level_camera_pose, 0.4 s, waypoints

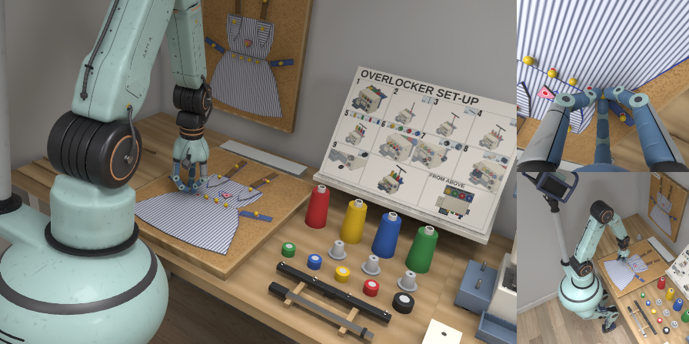R -120 644 1035, 0 100 -1, -87 1 50, 5, tips 0 -10 146, 9 5 146, -10 6 146. Base. Camera 668, 5 49 87, 100 -9 0
R470661509500600499413501550005t500500500i500500500m500500500 B500500500

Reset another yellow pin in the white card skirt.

R470654509499600499413500549000t500507496i491495495m509494495 B499500500
